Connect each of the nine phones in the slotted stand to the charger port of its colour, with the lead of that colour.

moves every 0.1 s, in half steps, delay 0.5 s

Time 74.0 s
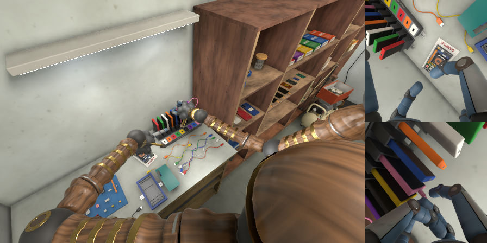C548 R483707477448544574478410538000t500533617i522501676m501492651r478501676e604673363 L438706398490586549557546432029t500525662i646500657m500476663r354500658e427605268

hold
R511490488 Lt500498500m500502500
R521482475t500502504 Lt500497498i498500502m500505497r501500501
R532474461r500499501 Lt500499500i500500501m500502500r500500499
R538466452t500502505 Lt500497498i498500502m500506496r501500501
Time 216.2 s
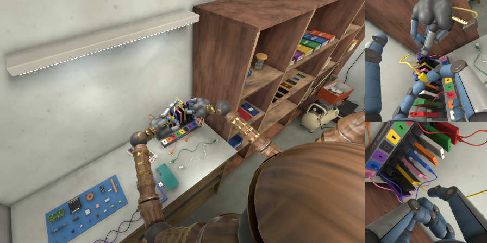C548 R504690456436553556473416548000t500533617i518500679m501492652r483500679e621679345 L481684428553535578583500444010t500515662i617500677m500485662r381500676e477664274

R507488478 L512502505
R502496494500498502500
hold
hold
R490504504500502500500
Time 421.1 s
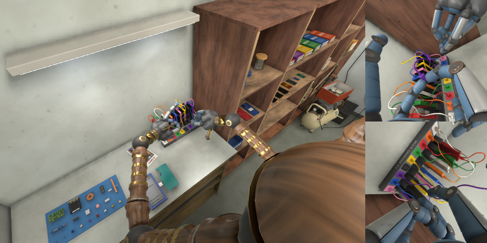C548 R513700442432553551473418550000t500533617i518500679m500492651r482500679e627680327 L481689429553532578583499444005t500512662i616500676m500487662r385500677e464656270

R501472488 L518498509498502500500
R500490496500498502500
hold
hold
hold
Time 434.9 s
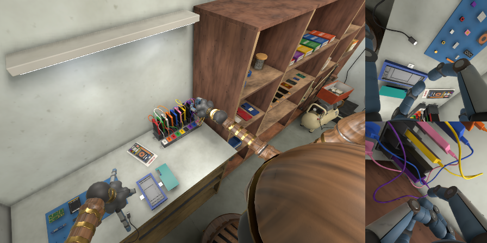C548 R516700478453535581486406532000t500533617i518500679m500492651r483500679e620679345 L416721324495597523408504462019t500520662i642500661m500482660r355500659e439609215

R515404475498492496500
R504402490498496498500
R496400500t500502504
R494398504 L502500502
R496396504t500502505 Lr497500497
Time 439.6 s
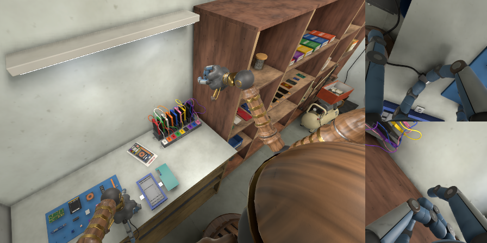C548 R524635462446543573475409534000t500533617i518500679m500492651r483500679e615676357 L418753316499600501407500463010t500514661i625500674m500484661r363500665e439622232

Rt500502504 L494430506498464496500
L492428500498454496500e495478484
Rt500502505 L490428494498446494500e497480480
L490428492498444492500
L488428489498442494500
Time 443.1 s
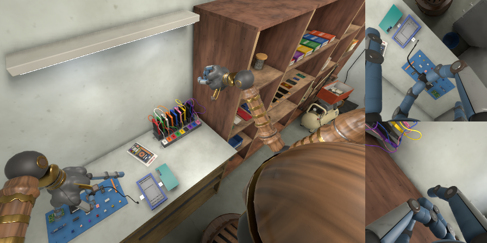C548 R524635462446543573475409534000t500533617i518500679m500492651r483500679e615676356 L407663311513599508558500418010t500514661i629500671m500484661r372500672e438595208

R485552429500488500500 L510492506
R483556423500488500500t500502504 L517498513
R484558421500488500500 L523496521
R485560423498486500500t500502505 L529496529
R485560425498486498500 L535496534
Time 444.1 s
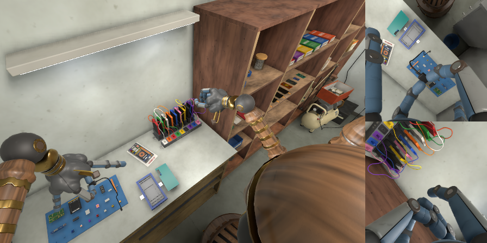C548 R517655435436544563469410531000t500533617i518500679m500492651r483500679e626680332 L412652316513599508558499418010t500514661i629500671m500484661r372500672e435589211

R485558423498486500500t500502504 L567492569e479502561
R485560423500486498500 L569492571
R483560423500486500500t500502505 L567492569
R483558423498486500500 L563494563
R484558421498488500500 L559494559e487498563
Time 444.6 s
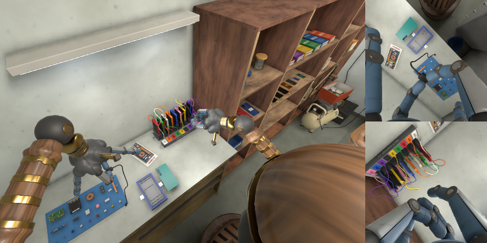C548 R512672413430545555464411527000t500533617i518500679m500492651r483500679e636679314 L425651330513599508558499418010t500514661i629500671m500484661r372500672e430589220

R482558421500488500500 L554494552
R479558425500488498500 L548494546
R471556431498490498500 L542496540
R459556436498492500500 L537496534
R446554444t500502504e477506515 L529496527
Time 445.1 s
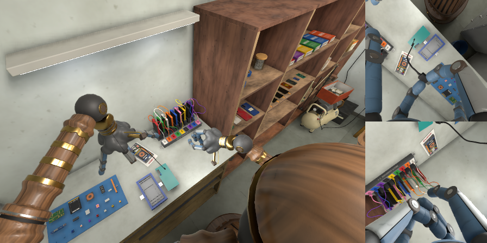C548 R506689392424546545460411523000t500533616i518500679m500492651r483500679e645675303 L442649349513599508558499418010t500514661i629500671m500484661r372500672e425590239

R440548449e469510527 L523496523
R450538462t500502505e469510523 L517496517
R467526474 L514496511
R485512485 L510496504502500500500
hold
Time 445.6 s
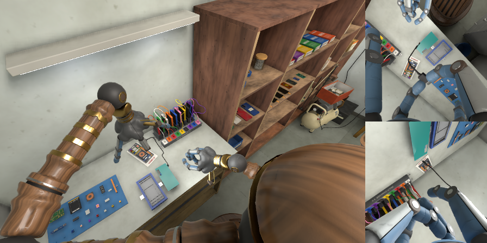C548 R497705372420547538458412520000t500533617i518500679m500492651r483500679e647674299 L453648361513599508558499418010t500514661i629500671m500484661r372500672e423590253

hold
hold
hold
Rt500502504
hold
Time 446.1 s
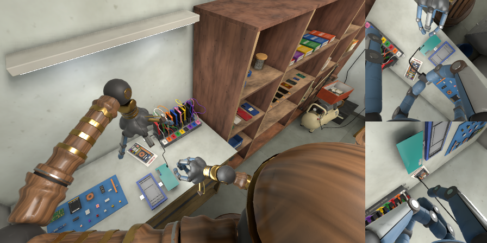C548 R486713364420547538458412520000t500533616i518500679m500492651r483500679e641676302 L456648365513599509558500418010t500514661i629500671m500484661r372500672e423590258

Rt500502505e501504516 L504498498
Re505506524
Re505506526
Re503506524
R502500500e503504524
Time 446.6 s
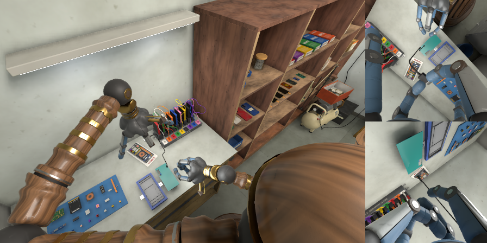C548 R486713364420547538458412520000t500533617i518500679m500492651r483500679e641676303 L456648365513599509558500418010t500514661i629500671m500484661r372500672e423590258

Re503504524
Re503504522
R500500500500502500500t500502504e499506522
R494506504500508500500e485506519
R484514505500516498500t500502505e469506519
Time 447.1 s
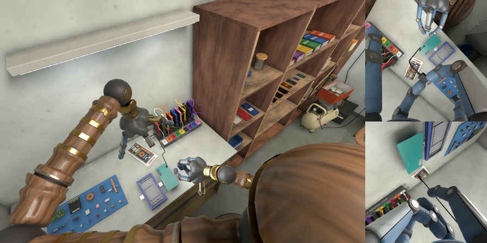C548 R486713365420547538458412520000t500533617i518500679m500492651r483500679e643677307 L456648365513599509558500418010t500514661i629500671m500484661r372500672e423590258

R472522509498524498500
R465528512498530498500
R463530514498532500500
R465528516498528500500
R471524521498520500500
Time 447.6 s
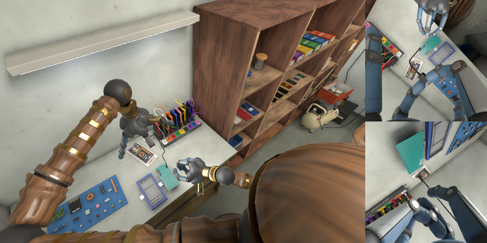C548 R485715365422547541458412522000t500533617i518500679m500492651r483500679e643678313 L456648365513599509558500418010t500514661i629500671m500484661r372500672e423590258

R475520523498510500500
R477518523t500502504
R479518521
R483512517500500500500t500502505
R489508514
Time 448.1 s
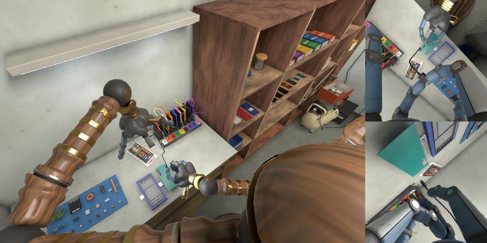C548 R476722369435548558464412532000t500533617i518500679m500492651r483500679e626680324 L455648364513599509558500418010t500514661i629500671m500484661r372500672e423590258

hold
hold
hold
hold
hold
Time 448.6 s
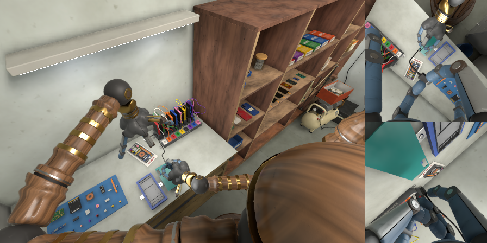C548 R469727376438548562466412534000t500533617i518500679m500492651r483500679e617679335 L456648365513599509558500418010t500514661i629500671m500484661r372500672e423590258

Rt500502504
R502500498502500504500
R500502494505500512500t500502505
R500502492505498516500
R502500494503498512500
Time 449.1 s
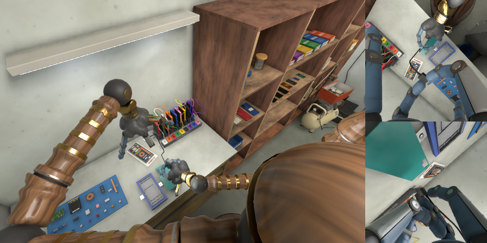C548 R468728376438549561466413534000t500533617i518500679m500492651r483500679e616679335 L456648364513599509558500418010t500514661i629500671m500484661r372500672e423590258

hold
hold
hold
hold
Rt500502504
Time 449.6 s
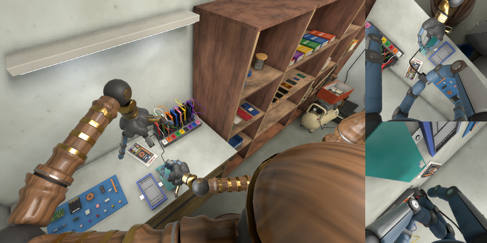C548 R468728375434542562473409532000t500533616i518500679m500492651r483500679e617679334 L456648365513599509558500418010t500514661i629500671m500484661r372500672e423590258

Ri497500500r502500500
Rt500502505i481500491r518500491
Ri481500490
Ri484500490r517500491
Ri479500486r519500488
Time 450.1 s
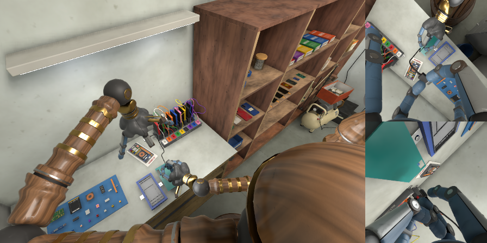C548 R468728375433541562474409531000t500533617i518500679m500492651r483500679e618679334 L456648365513599509558500418010t500514661i629500671m500484661r372500672e423590258

Ri479500485r519500487
hold
hold
Rt500502504r516499489
hold
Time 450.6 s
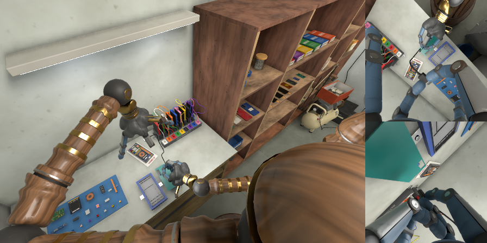C548 R468728375433541562474409531000t500533616i509500676m500492651r491500676e618679334 L456648365513599509558500418010t500514661i629500671m500484661r372500672e423590258

Rt500502505
hold
hold
hold
Ri510501502r492499501
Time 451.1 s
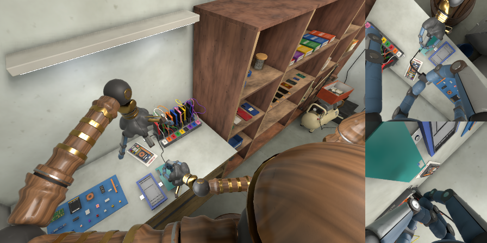C548 R468728375433541562474409531000t500533617i505499674m500492651r493501674e618679334 L456648365513599509558500418010t500514661i629500671m500484661r372500672e423590258

Ri514501504r488499503
Rr485499505
Rt500502504i512500505r486500505
Rr493500502
Rt500502505r497500501
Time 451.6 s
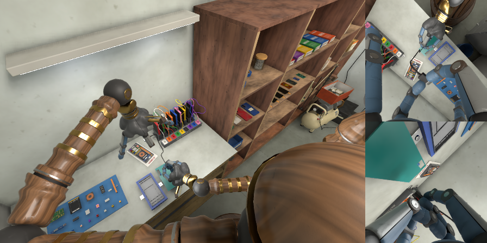C548 R468728375433541562474409531000t500533617i506499674m500492651r492501675e618679334 L456648365513599509558500418010t500514661i629500671m500484661r372500672e423590258

hold
Rr501500500
hold
hold
hold
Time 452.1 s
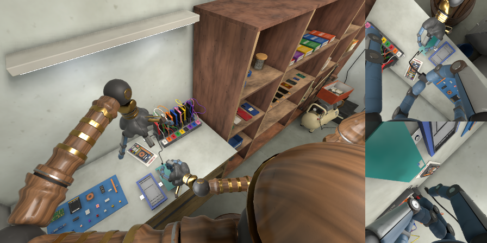C548 R468728375433541562474409531000t500533617i522500679m500492651r477500679e618679334 L456648365513599509558500418010t500514661i629500671m500484661r372500672e423590258

R510494492
R519488485t500502504
R529482475
R535478468t500502505
R538476466
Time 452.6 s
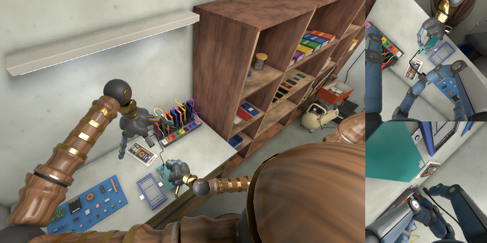C548 R468728375433541562474409531000t500533617i522500679m500492651r478500679e618679334 L456648365513599509558500418010t500514661i629500671m500484661r372500672e423590258

R537478468
R529482475
R521488483
R512494491
hold
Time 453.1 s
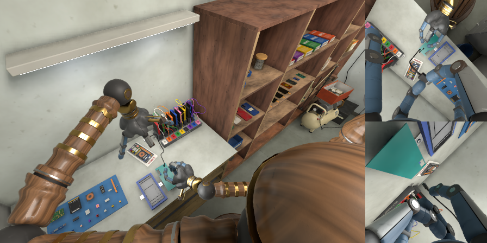C548 R474724369433541562474409532000t500533617i522500679m500492651r478500679e624680327 L456648365513599509558500418010t500514661i629500671m500484661r372500672e423590258

Rt500502504
hold
Rt500502505
hold
hold
